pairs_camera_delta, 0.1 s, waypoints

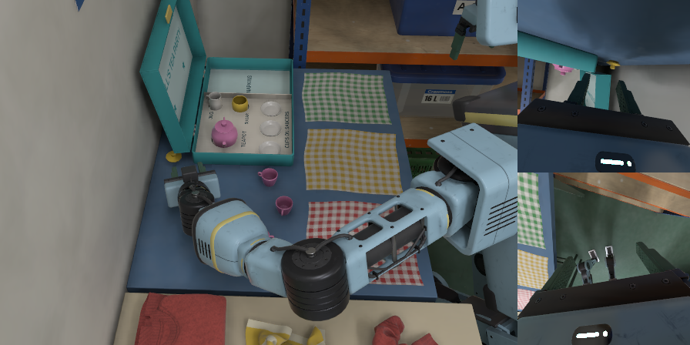R 547 -317 1326, 0 66 75, 90 -32 28, 110. L -163 -5 1194, -22 -41 89, -97 19 -15, 48. Base. Camera 948, 0 -66 -75

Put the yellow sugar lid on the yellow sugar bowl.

L: position x=-7 y=-1 z=+11 rotation rx=+0.2 ry=+0.5 rz=-0.2 | base forward=+0 left=+0 turn_left=+0.0
